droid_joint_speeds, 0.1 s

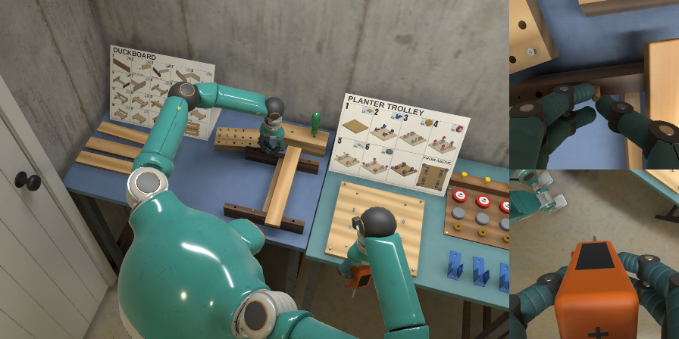R joints 134 102 -89 129 128 -102 83, 256 -301 392, 3 0 -100, 89 -46 2, 35, tips 0 -25 144, 12 27 146, -12 28 146. L joints 92 58 -98 80 -81 68 -31, 534 278 90, 3 5 -100, 34 -94 -4, 0, tips 0 10 145, 12 -8 147, -12 -5 145. Torso joints 489. Base. Camera -256 -487 1483, 40 43 -81, 73 -69 -1

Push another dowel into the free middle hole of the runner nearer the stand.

[0.00, 0.00, 0.00, 0.00, 0.00, 0.00, 0.00, 0.84, 0.000, 0.000, 0.000, 0.000, 0.000, 0.000, 0.000, 0.000, 0.000, -0.03, -0.02, 0.00, -0.02, -0.01, -0.02, 0.00, 1.00, 0.000, 0.000, 0.000, 0.000, 0.000, 0.000, 0.000, 0.000, 0.000, 0.000, 0.000, 0.000, 0.00]
